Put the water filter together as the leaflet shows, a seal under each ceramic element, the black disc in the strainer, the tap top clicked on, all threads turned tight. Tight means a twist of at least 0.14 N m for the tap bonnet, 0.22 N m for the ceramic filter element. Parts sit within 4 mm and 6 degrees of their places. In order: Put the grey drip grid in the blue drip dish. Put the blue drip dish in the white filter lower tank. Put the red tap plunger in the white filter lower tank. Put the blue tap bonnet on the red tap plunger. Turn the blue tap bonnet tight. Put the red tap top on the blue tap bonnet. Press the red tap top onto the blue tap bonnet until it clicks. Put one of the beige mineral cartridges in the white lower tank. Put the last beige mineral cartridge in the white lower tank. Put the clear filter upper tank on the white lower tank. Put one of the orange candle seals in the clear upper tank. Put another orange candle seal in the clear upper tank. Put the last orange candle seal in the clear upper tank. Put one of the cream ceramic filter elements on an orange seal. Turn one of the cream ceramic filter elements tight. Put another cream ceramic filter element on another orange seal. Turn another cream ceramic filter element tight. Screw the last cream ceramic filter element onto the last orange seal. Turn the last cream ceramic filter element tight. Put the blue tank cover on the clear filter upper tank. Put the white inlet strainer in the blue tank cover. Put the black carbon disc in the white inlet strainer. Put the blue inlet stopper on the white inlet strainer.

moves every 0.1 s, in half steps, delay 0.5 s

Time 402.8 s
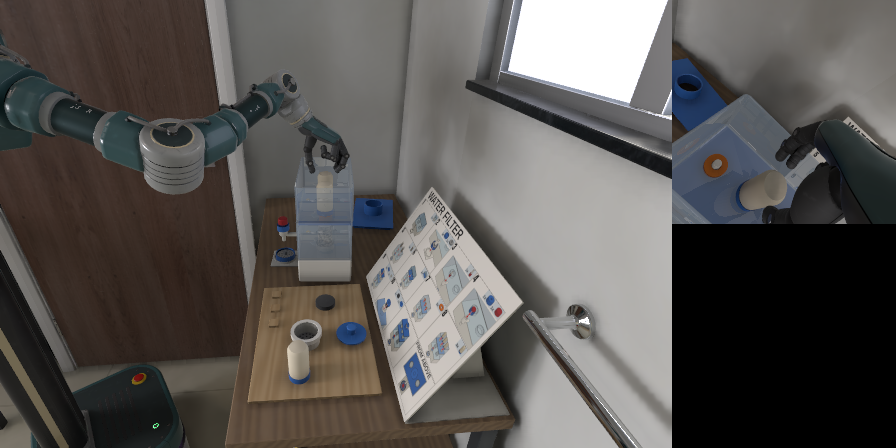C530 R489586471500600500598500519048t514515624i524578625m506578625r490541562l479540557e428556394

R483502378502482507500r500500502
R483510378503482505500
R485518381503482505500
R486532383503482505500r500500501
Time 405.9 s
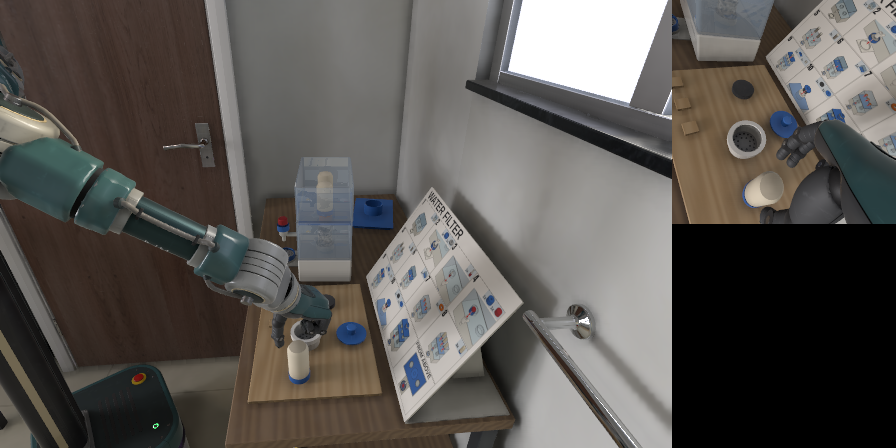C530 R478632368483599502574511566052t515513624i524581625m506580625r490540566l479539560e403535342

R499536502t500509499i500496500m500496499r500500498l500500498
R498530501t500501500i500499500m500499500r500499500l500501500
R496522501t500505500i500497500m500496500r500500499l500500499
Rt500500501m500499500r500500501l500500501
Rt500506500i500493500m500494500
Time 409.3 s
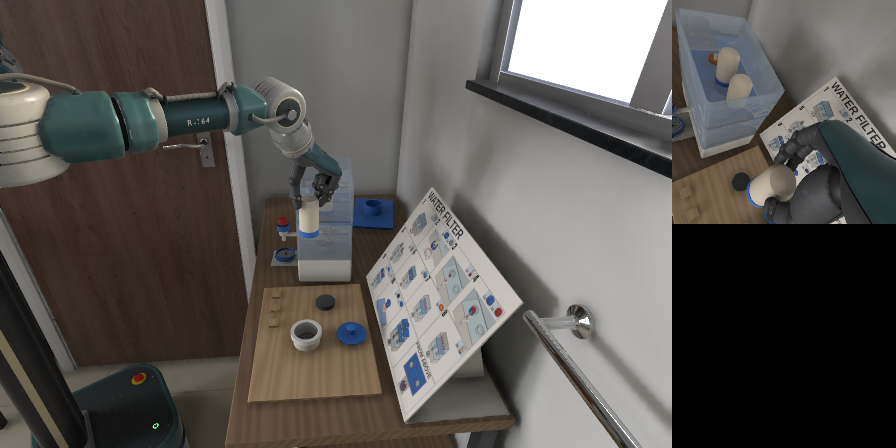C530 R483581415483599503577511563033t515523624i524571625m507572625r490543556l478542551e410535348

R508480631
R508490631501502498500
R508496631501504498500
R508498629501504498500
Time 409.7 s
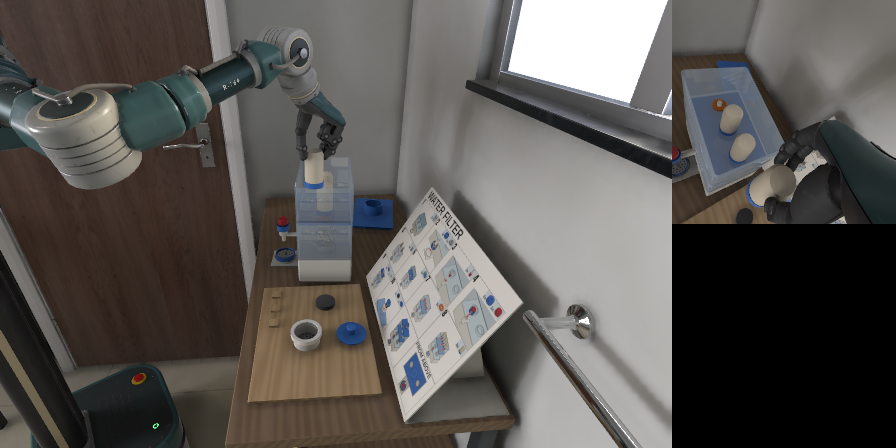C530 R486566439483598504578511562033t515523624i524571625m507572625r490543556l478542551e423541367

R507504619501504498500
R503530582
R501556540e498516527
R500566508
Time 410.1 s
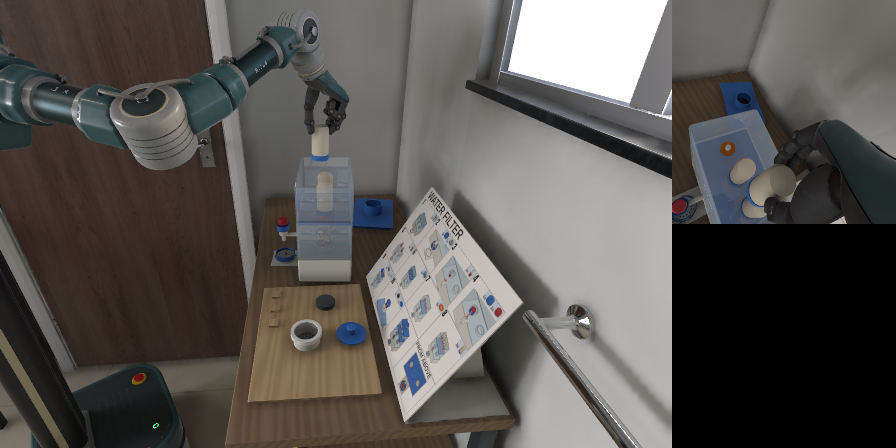C530 R488563470483598504580511560033t515523624i524571625m507572625r490543556l478542551e431542391

R499558498
R496556499
R495554503
R495554503
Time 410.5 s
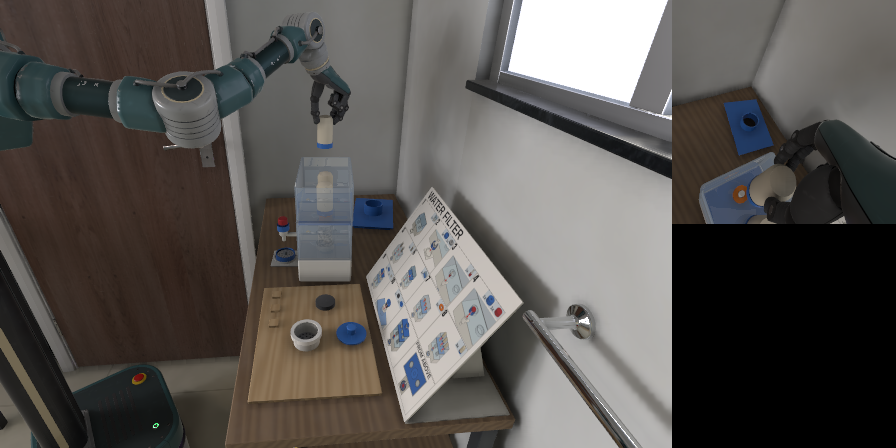C530 R490567488483599504580511558033t515523624i524571625m507572625r490543556l478542551e432543407

R496554501
R496546499
R496532499
R496516499
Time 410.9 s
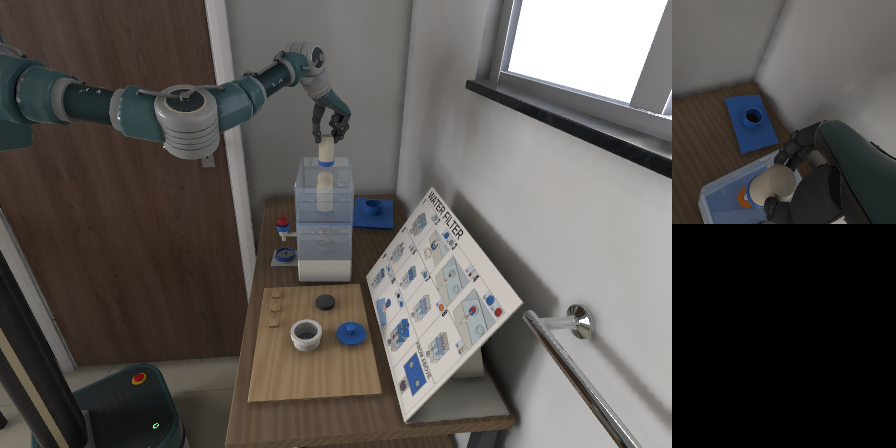C530 R490580488484599504581511558033t515523624i524571625m507572625r490543556l478542551e431548406

hold
hold
hold
hold
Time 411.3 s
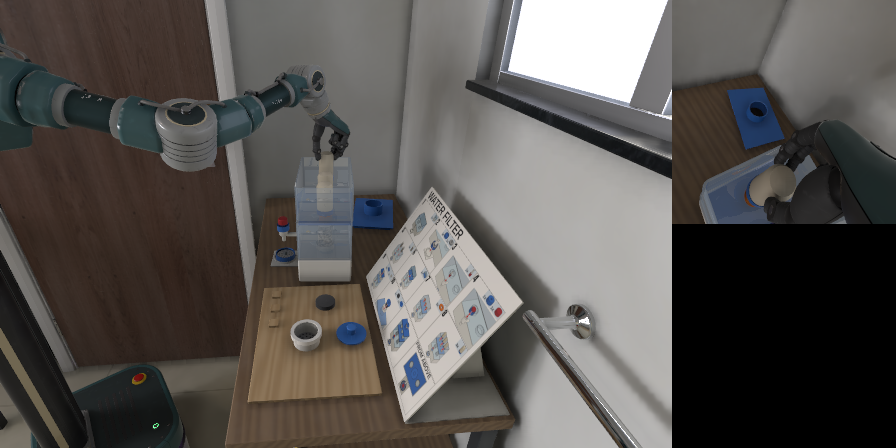C530 R490592488484599504581511558033t515523624i524571625m507572625r490543556l478542551e430553405

hold
R496500499
R496502499501500498500
R496504499
R496506499
R496508501
R496510501
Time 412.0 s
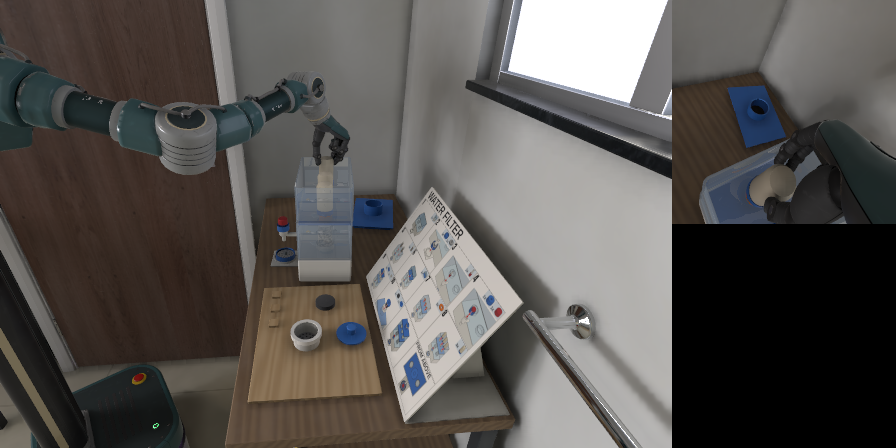C530 R490593488484599504581511558033t515523624i524571625m507572625r490543556l478542551e430553405

R496508501
R496508501
hold
R498502499t503517496m499492498
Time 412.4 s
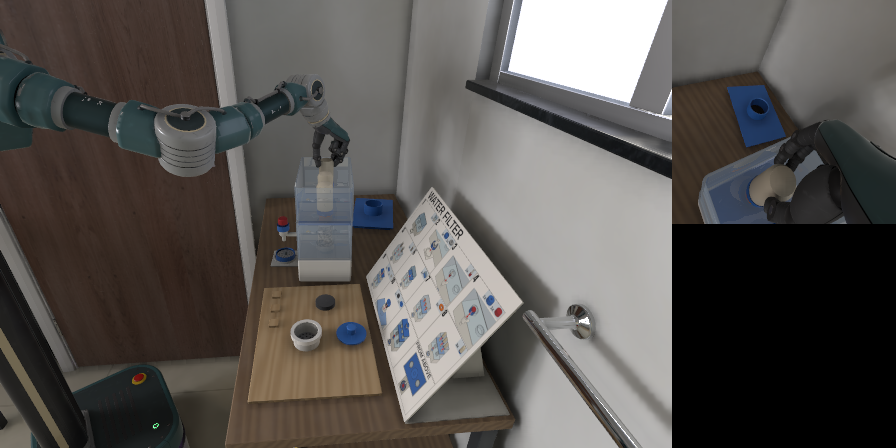C530 R490595488484599505581510558033t515523624i524571625m507572625r490543556l478542551e430554404

R498498501
hold
hold
hold
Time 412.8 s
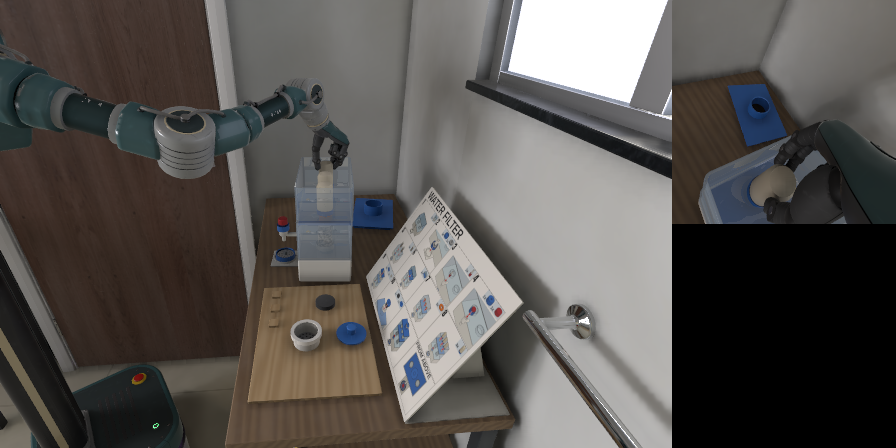C530 R490596488485599505581510558033t515523624i524571625m507571625r490543556l478542551e429555404

hold
hold
R498498499500520500500
R498498499499544502500t501515497i499493499m500494498
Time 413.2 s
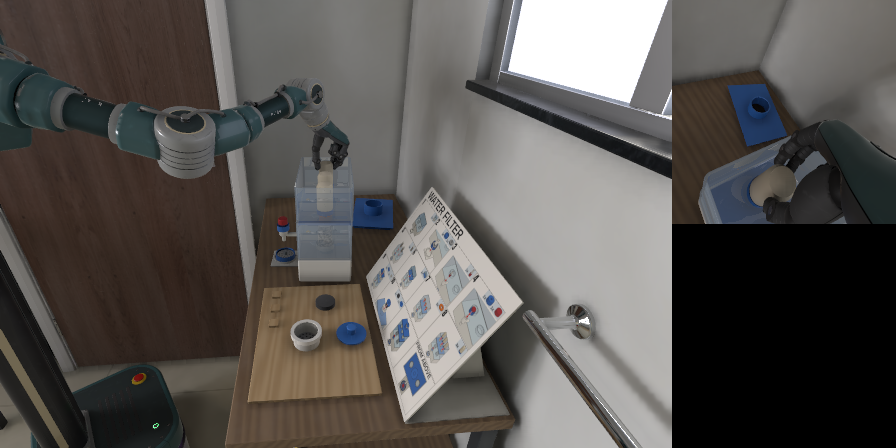C530 R490596488485599505581510558033t516523624i524571625m506571625r490543556l478542551e429555404

R496498499499574502500
R496500499499598502500t501514497i499494499m500495498
R496500499498614499500
R494498498498618499500
R494498498498620499500m500495499
R494498498498616499500
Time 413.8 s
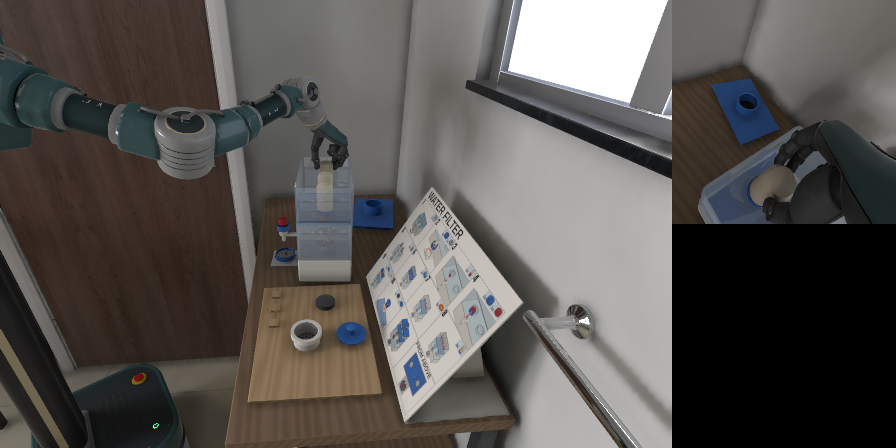C530 R490596488486599509594511532034t515522624i524571625m506571625r490543556l478542551e429555405

R494498498498596499500t502513497
R494498498498568499500t502510498i500496499m500496499
R496498499498518499500t501503500i500499500m500498500
R498498499500468500500t500499500i500501500m500501500
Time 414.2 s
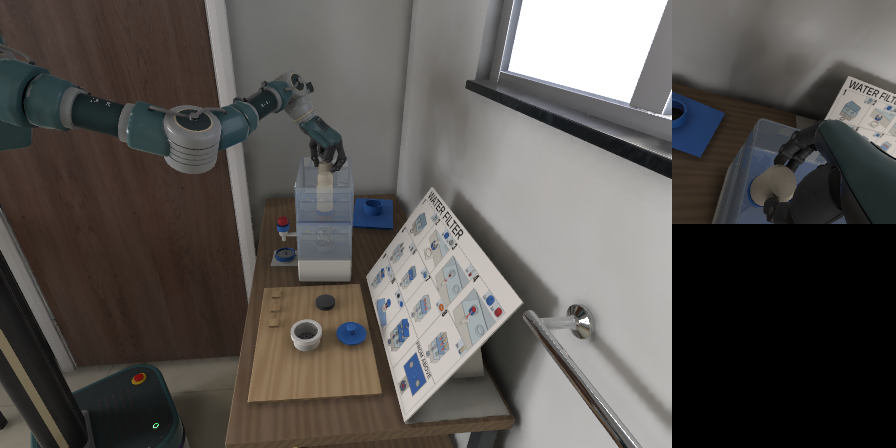C530 R490596488498599517587510452034t515522624i524570625m506571624r490543556l478542551e428556420

R501500498500422500500t500499500i500501500m500501500
R501500498500396500500t500498500i500502500m500502500e517510405
R498500499500384500500t499498500i500503500m500503500
R498498501500382500500m500502500
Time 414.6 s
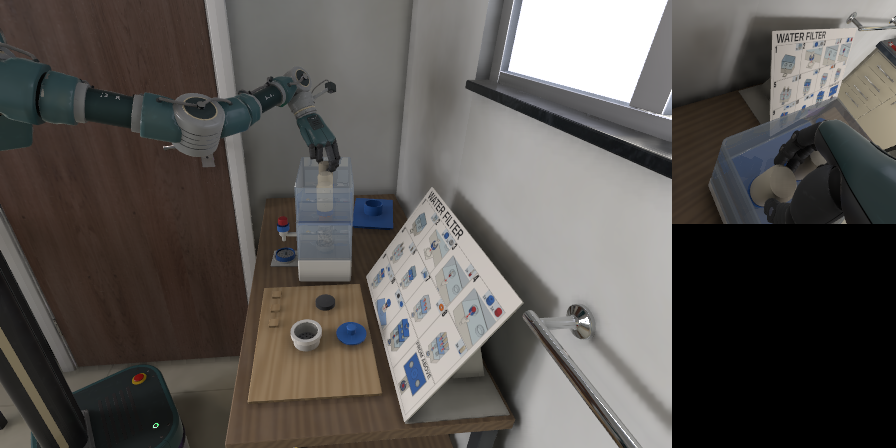C530 R490596488506599515556509418035t515522624i524571625m506572625r490543556l478542551e425554433

R497498503502386501500
R498498506502392501500t500504500i500498500m500498500r500497510l501497509
R499498504502410501500t500506500i500495500m500496500
R499496502502436499500m500496500
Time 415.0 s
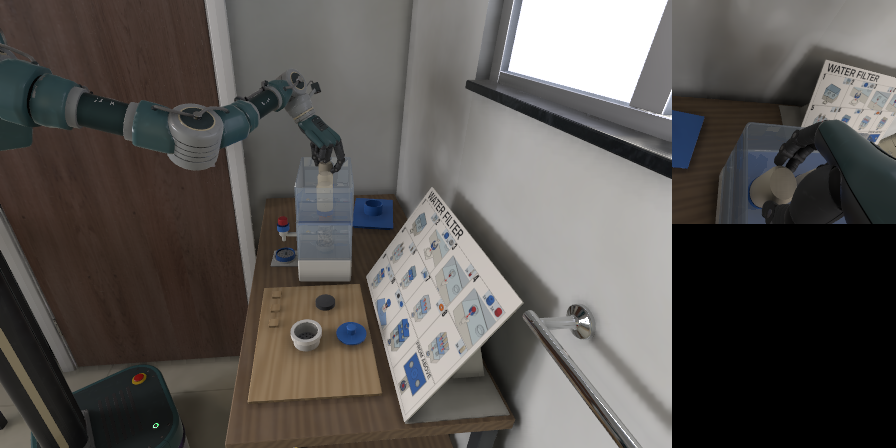C530 R490596488494599515595510471040t515518625i524573625m506574625r490543556l478542551e428557415

R498496501502482499500t500502499i499500500m501500500e503492497
R496498499500526500500t500508498i500499499m500499499r500501500l500500499
R496498499500566500500t500513497i499497499m500497499r500500497l501500497
R496498499500592500500t501514497i500495499m500495498
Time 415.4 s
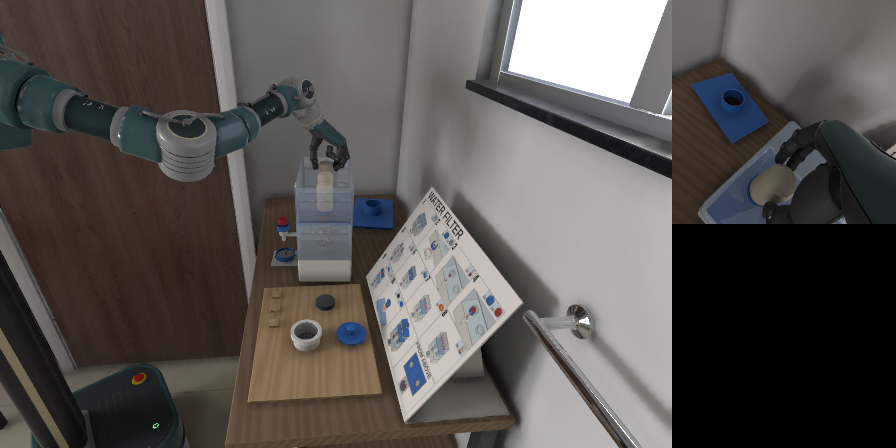C530 R490596488484599506589511544037t515520625i524572625m506573625r490540563l479539557e429556406

R496498499500608500500i499494499m500495499r500500497l501501497
R496498499500616500500t503513498r500500497l501500497
R496496501499620498500
R496496501498618499500r500500497l500500498e488484607
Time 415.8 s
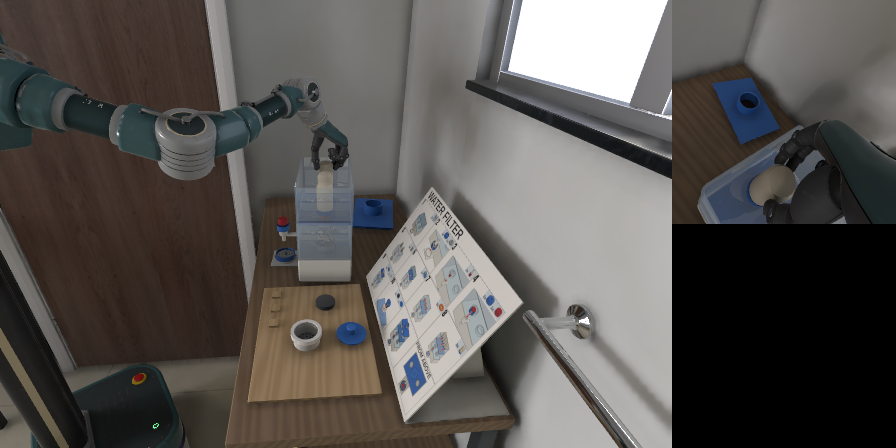C530 R490596488486599508593511534035t514522624i524572625m506572625r490540565l479539558e429556406

R494496500498600499500t504514497r500501497l500500498
R494498498498576499500t504512498i500496499m500496499r500500498
R496498499498528499500t502505500i500498500m500498500r500500501l501500500
R498496499498478499500t500499500i500501500m500501500l500500501
